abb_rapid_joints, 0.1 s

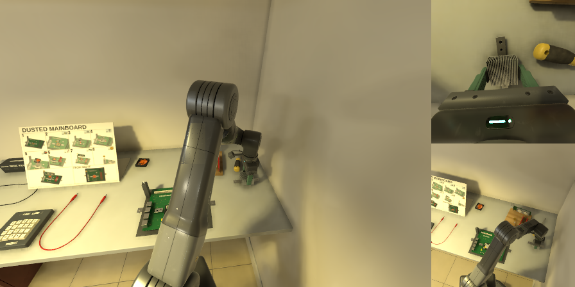R joints 50 47 78 0 55 61, 358 -465 32, 0 0 -100, 93 -37 0, 66. Torso joints 432. Base. Camera -91 -44 651, 72 -39 -57, -48 -88 0
MoveAbsJ [50.4,46.7,78.1,-0.1,54.9,61.3], vmax, fine, tool0;
g_MoveTo 65.5;
Set_torso [431.8];
Set_base [0.0,0.0,0.0];

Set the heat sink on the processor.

MoveAbsJ [49.2,42.9,80.0,-0.1,56.9,62.5], vmax, fine, tool0;
g_MoveTo 55.5;
